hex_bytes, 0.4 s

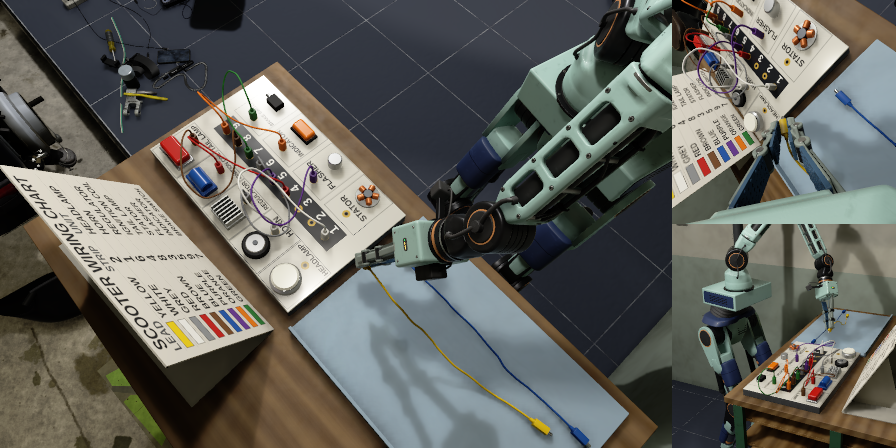R 64 827 304, -52 84 16, 85 49 19, 13. Base. Camera 945, 1 91 41, 100 -1 0

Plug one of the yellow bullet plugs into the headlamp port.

8BB5E486477D520CEFFFD800800800
